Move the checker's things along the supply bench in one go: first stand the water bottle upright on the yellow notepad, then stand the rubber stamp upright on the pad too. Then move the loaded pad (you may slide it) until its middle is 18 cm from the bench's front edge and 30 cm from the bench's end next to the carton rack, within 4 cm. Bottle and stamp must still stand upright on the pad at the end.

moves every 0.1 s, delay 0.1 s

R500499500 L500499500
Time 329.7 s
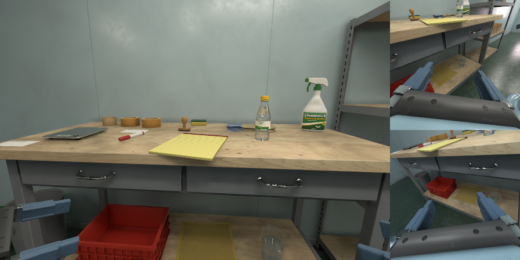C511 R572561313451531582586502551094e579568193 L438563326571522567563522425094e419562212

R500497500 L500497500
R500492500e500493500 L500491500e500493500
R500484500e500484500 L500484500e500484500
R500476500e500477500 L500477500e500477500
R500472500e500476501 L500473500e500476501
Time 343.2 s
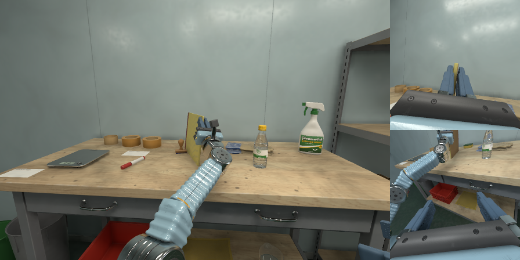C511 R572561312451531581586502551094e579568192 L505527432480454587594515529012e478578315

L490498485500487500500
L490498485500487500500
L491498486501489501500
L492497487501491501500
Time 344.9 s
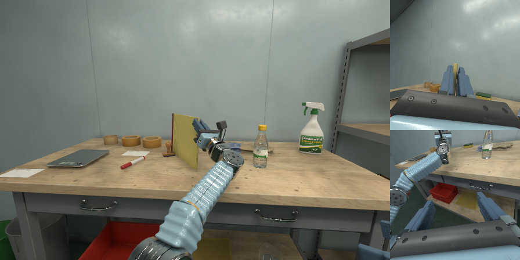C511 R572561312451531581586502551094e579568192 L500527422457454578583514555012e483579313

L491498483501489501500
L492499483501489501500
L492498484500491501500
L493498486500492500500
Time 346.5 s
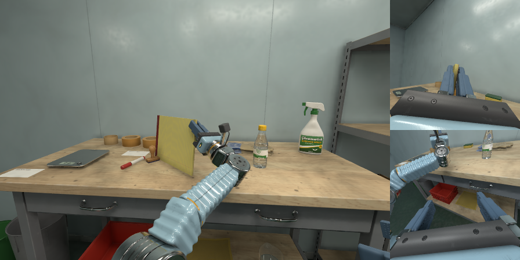C511 R572561312451531581586502551094e579568192 L497527411451453573579511561012e478569305

L514500495495517507500
L516501494494516511500
L516502491495516512500
L515503488495515512500
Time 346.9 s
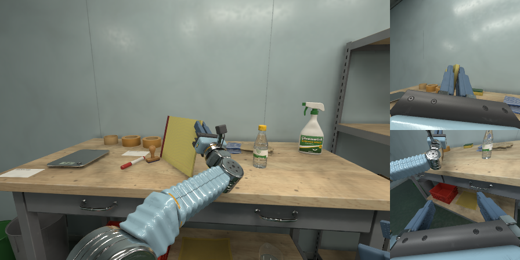C511 R572561312451531581586502551094e579568192 L503527410474454585589521540012e468559298

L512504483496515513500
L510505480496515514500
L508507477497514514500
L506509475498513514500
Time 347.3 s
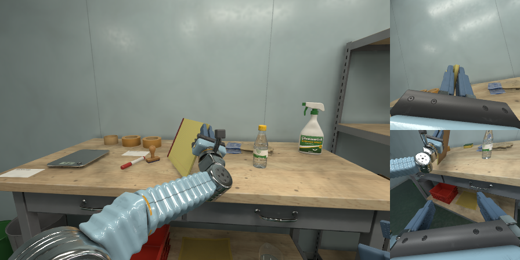C511 R572561312451531581586502551094e579568192 L509530404500457590590540519011e457553290

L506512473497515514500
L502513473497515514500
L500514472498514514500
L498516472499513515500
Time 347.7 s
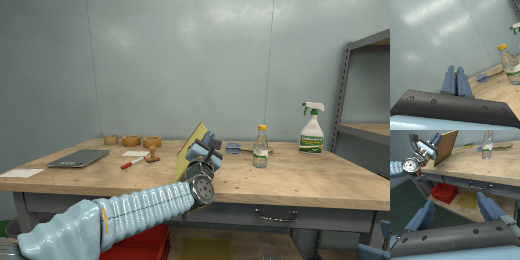C511 R572561313451531581586502551094e579568192 L511535393526462589581559502008e444549281

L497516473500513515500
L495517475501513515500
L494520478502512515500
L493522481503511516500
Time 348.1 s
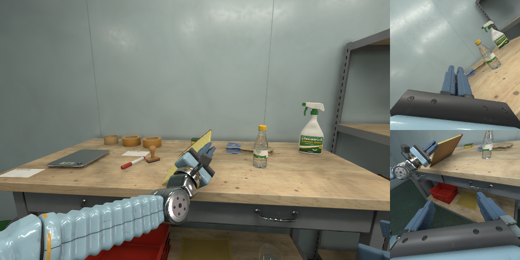C511 R572561313451531581586502551094e579568193 L510542383548470582565575489008e433548273

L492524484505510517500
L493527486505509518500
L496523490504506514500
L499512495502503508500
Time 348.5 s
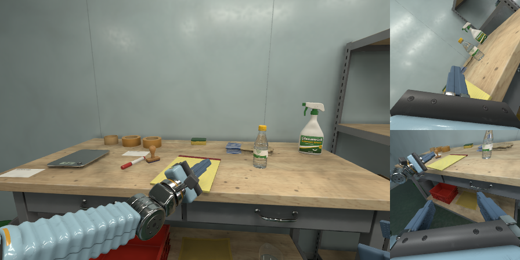C511 R572561313451531581586502551094e579568193 L508552376565479573544589486000e426549268

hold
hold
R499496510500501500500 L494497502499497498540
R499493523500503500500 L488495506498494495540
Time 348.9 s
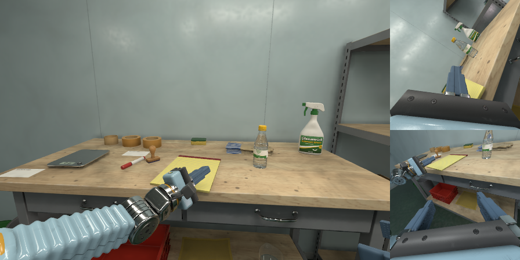C511 R572561313451531581586502551094e579568193 L507556375568483571537592487000e426549267

R498491538500504500500 L481493511496491492540
R498489547500505499500 L477491513495488490540
R498490552500505499500 L474491514494487488540
R498491555500506500500 L473491515494486488540
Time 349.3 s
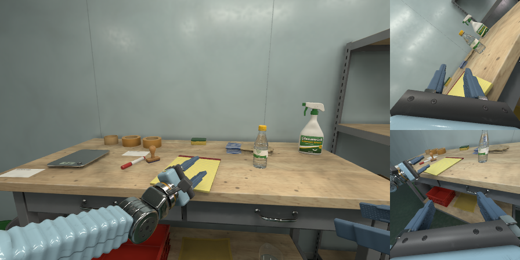C511 R572558326455532583588502547094e580561203 L501554379558480579547587487048e425549266

R499493556500508500500 L473492516494486488532
R499495556500509499500 L474492515494486488500
R499497556501509499500 L474493516494486488500
R499498555501508500500 L474494516494486488500
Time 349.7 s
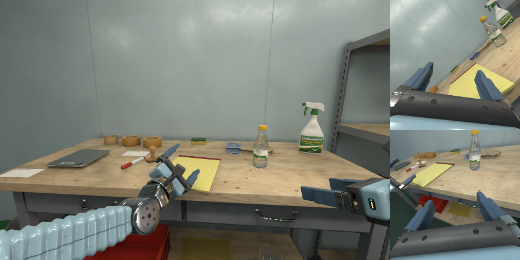C511 R572556349464534587592502538094e579553221 L491551385538479590563577491094e426549266

R499499556501508500500 L474495517494485488500
R499499556500508500500 L474496517494485488500
R499499556500508499500 L475497517494486488500
R499498556501507499500 L476498517494487488500
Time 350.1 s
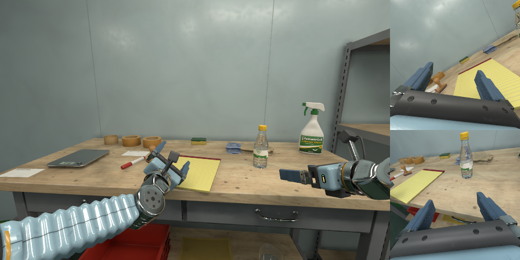C511 R572556371473534590596501528094e579550240 L481550392517483597576565498094e428549269

R499498556501507500500 L476499519493488487500
R499499555501507500500 L475500521492491487500
R499498551500507499500 L474501524492495485500
R498498547500507499500 L473502528492498483500
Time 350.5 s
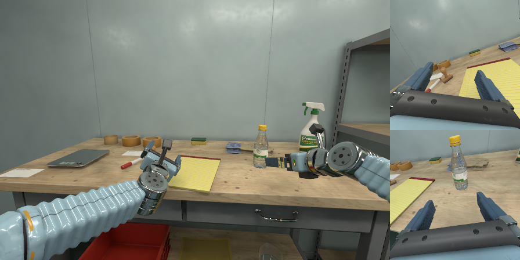C511 R571556394482534592598501519094e579551261 L471550400499492600586551505094e431549273

R499498538501506500500 L473504531492499483500
R499498529501504500500 L474505531491500483500
R500497516 L476507532491500483500
L477507533491500483500
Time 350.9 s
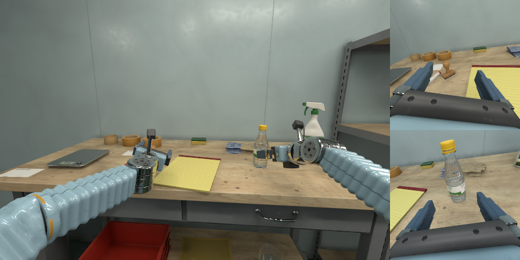C511 R571557410489535593599500512094e576556277 L461552413496504600595530502094e433550279

L480507532492500484500
L481507529493500486500
L485507524494500488500
L488505518496500490500
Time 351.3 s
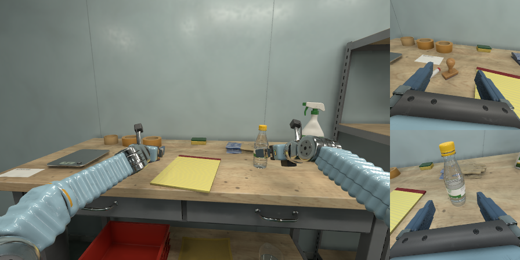C511 R571556412489534593599500511094e575556279 L452555426499517599600509500094e435554290

L494502509
L498500503499500498500
hold
hold
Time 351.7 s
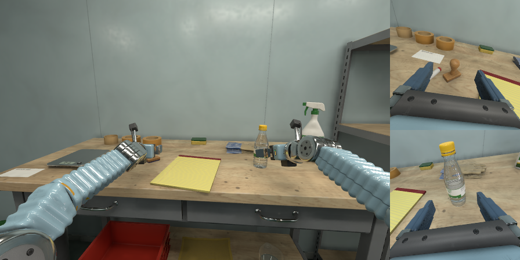C511 R571556411489534593599500511094e575556279 L449557431500521598600500500094e434558296

hold
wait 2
R500497498 L501498499
hold
hold
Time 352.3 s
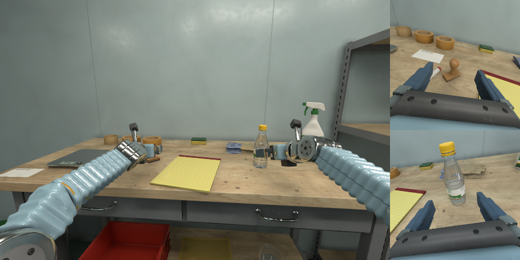C511 R571556411489534593599500511094e575556279 L450557431500521598600500500094e434558296

hold
R499502509500500500482 L500500508501499500468
R499507520e491509523 L500502517
R498513532500501500500e487515534 L500506527
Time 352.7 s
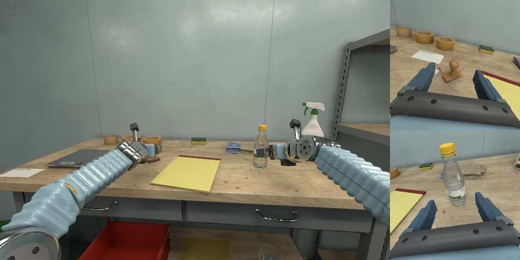C511 R571557414489534593599500511080e575557280 L450557434500520598600500500079e434558297

R496512534 L499506530
R496512534 L500505530
R497511531 L500504527
R498507524 L500502520
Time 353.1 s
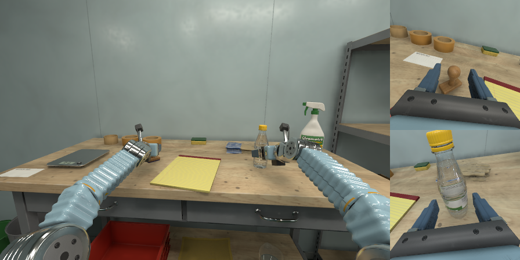C512 R570562427490535593599500510076e570564294 L450561445500521598600500500062e437567309

R499504516 L499501513
R499501508 L500499506
hold
hold
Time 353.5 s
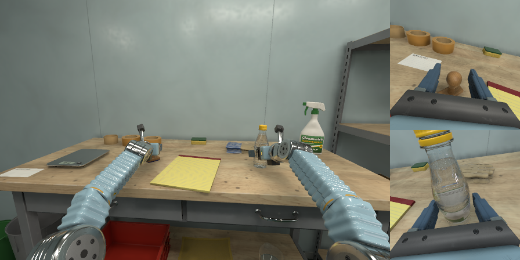C512 R569565433490534593599500510076e568571303 L449562450500521598600500500062e440574317

hold
R500499499500500500480 L500498498500500501460
L500498498500500501460
L500498499500500500460
R500498498 L500499499500500500460
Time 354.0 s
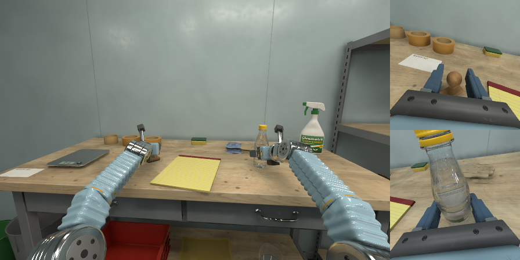C512 R569565434490534593599500510060e568571303 L449561450499521598600501501042e440574317

L500499499500500500469
hold
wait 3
R499489492
R496481486
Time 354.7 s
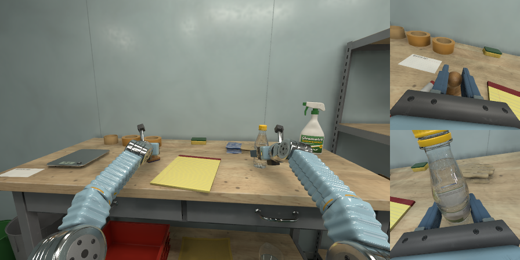C512 R569565434490534593599500510059e568571303 L449561450499521598600500501030e440574317

R488475481501498500500
R477480482500496500500
R462486485500493500500
R450493489500491500500
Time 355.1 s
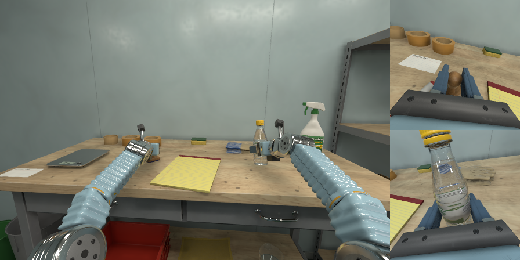C512 R565558428488534593599500513059e567566298 L449561450499521598600500501030e440574317

R442498491500489500500
R441498490501488500500
R441499490500489500500
R444501491500489500500
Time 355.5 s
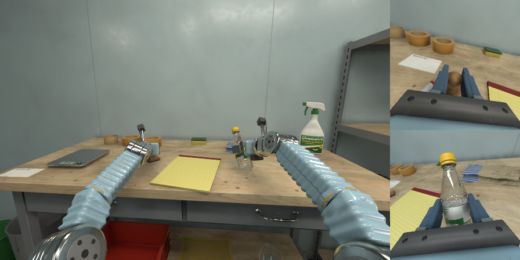C512 R544556424475534591596500527056e563563295 L449561451499521598600500500030e440574317

R464501495
R488499497
hold
hold
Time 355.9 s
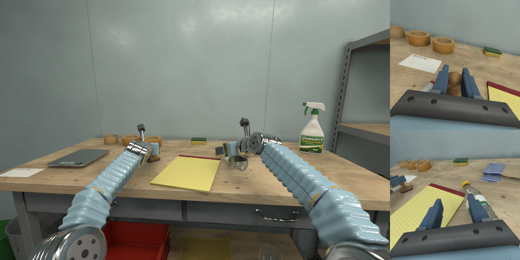C512 R529557422467534588593500536056e559563295 L449561451499521598600500500030e440574317

hold
hold
hold
hold
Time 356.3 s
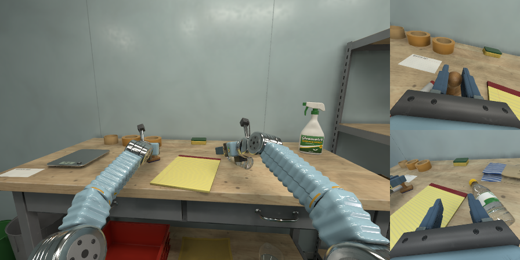C512 R529557422467534588593500536056e559562295 L449561451499521598600500500030e440574317

hold
hold
hold
hold
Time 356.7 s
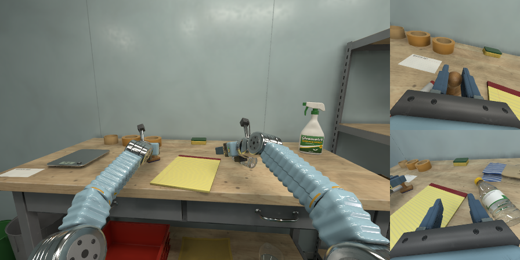C512 R529557422467534588593500536056e559563295 L449561451499521598600500500030e440574317

hold
hold
hold
hold
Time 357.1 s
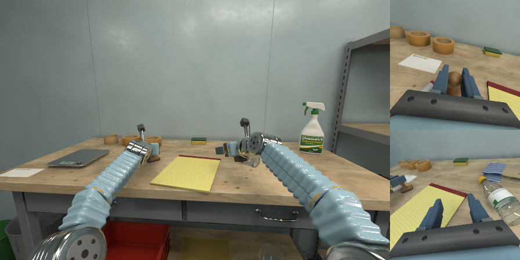C512 R529557422467534588593500536056e559563295 L449561451499521598600500500030e440574317

hold
hold
hold
hold
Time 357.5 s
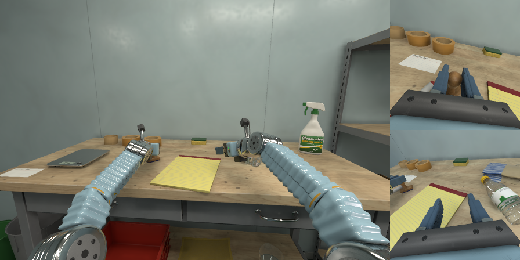C512 R529557422467534588593500536056e559563295 L449561451499521598600500500030e440574317

hold
hold
hold
hold
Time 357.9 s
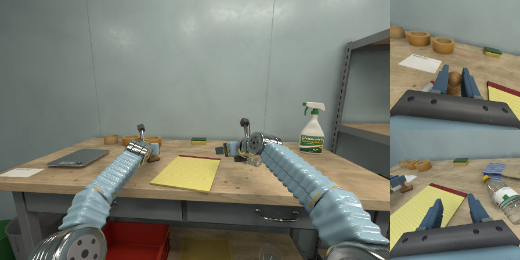C512 R529557422467534588593500536056e559563295 L449561451499521598600500500030e440574317

R511498496501500500538
R524498492502500501500
R539498488503500501500
R548500487504499502500
R555503489504499502500
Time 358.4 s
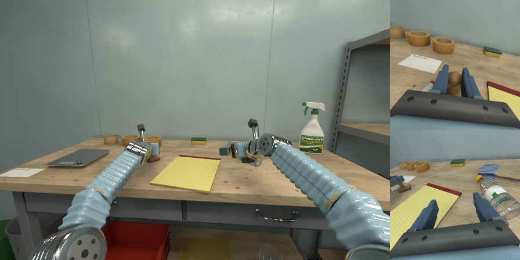C512 R537557420466532589593500536086e566561291 L449561451499521598600500500030e440574318

R556506494504499502500
R549511503504499502500
R542516510504499502500
R531517513503499501500
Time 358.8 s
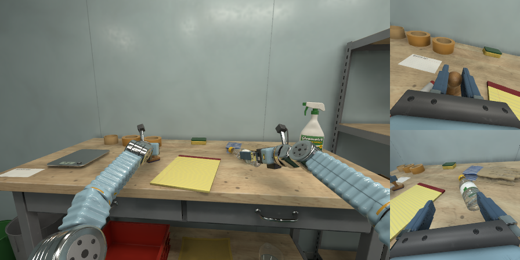C511 R558560418464526590593500537094e579562287 L449561451499520598600500500030e440575318

R521513511502499501500
R509507507
hold
R500499499
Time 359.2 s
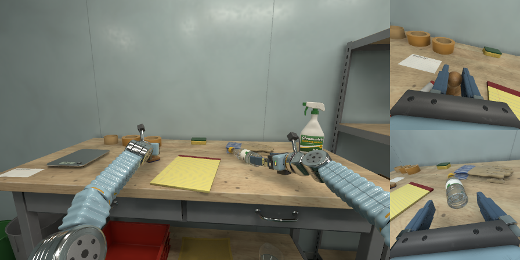C512 R568566422463523590592501538094e584567290 L449561451499521598600500500030e440574317

hold
hold
R495501509500500500490
R492503518
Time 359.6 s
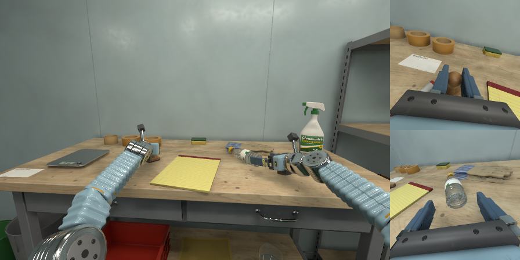C512 R568566422463523590592500538094e585567290 L449561451499521598600500501030e440574318

R490506523
R491504521
R492503518
R493502515
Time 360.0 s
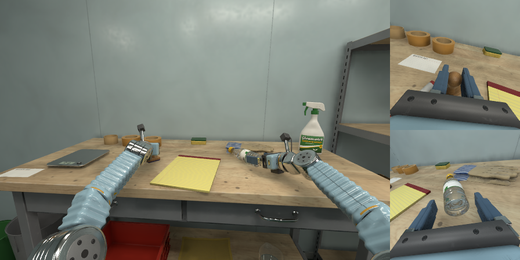C512 R565568430463523590592500538084e580572299 L449561450499521598600500501030e440574317

R495502513
R495502511
R497501507
hold
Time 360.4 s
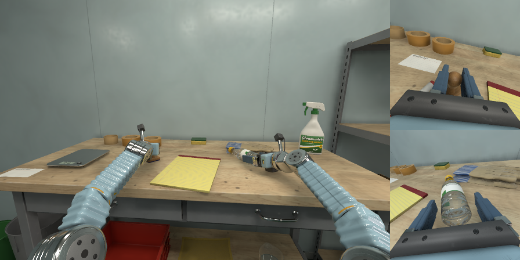C512 R562570436463523590592500538084e576578307 L449561450499521598600500500030e440574317

hold
hold
R499498498501500500496
hold
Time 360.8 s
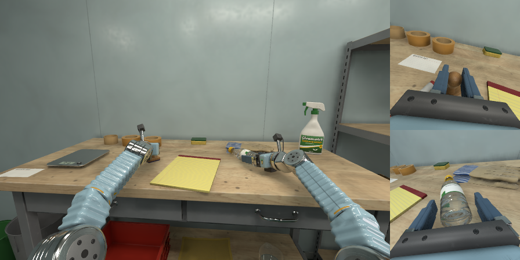C512 R562570437463523590592500538084e575579308 L449561450499521598600500500030e440574317

R500498499500500500496
R500499499500500500496
hold
R500498498500500500496
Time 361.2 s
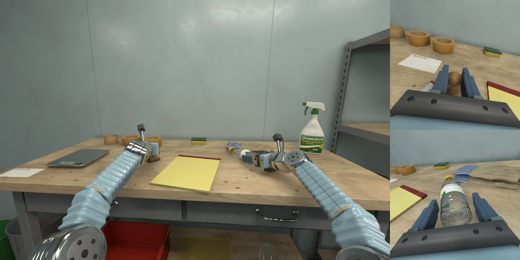C512 R562570437463522590592500538076e576579308 L449561450499521598600500500030e440574317

hold
R499499499500500500496
hold
R500499499500500500496
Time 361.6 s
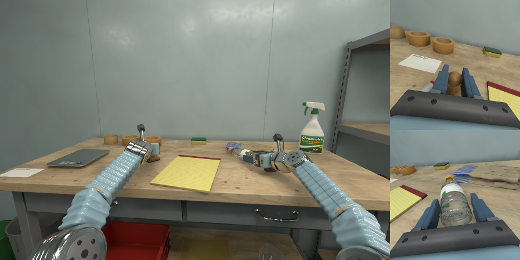C512 R562570437463522590592500538068e576579307 L449561450499521598600500500030e440574317

hold
R500498499500500500496
hold
R500498499500500500496
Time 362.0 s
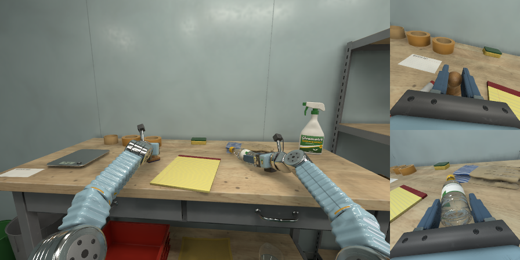C512 R562570437463522590592500538061e576579308 L449561450499521598600500500030e440574317

hold
R500498498500501500496
hold
hold
hold
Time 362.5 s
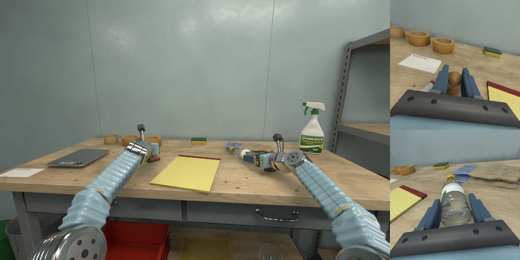C512 R562570437463523590593501538061e576579307 L449561450499521598600500500030e440574317

R498498491500501500500
R496498482500503500500
R494498471500505500500
R492498466500506499506
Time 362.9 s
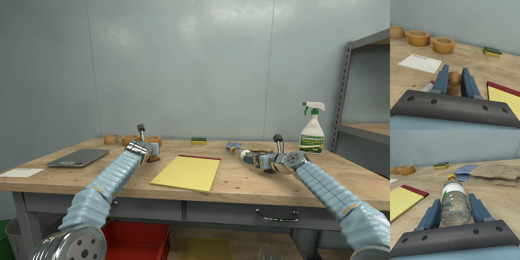C512 R561570433466522591594500535060e577574302 L449561450499521598600501500030e440574317

R491498463499506499500
R490498463499506500500
R490498463499506500500
R489498463499506500500
